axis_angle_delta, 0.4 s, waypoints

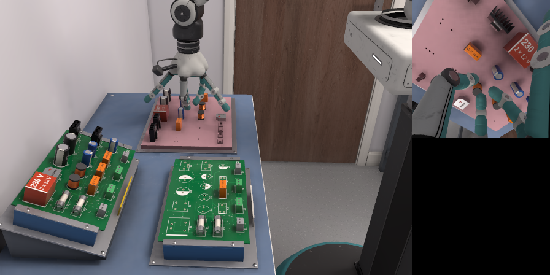R 556 -118 60, 1 0 -100, -20 -98 0, 24, tips 0 -20 146, 112 -36 130, 12 16 147, -12 16 147, -113 -37 129. Base. Camera 455 846 516, 5 -86 -51, -100 -5 -1

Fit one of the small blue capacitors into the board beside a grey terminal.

position: 2.8 -7.8 -0.7; rotation: 0.07 0.37 0.93 1.7; gripper: 2.3; thumb: 0.0 0.0 0.0; index: 0.2 -0.1 -0.2; middle: 0.0 0.0 0.0; ring: 0.0 0.0 0.0; little: 0.0 0.0 0.0
base: 0.0 0.0 0.0
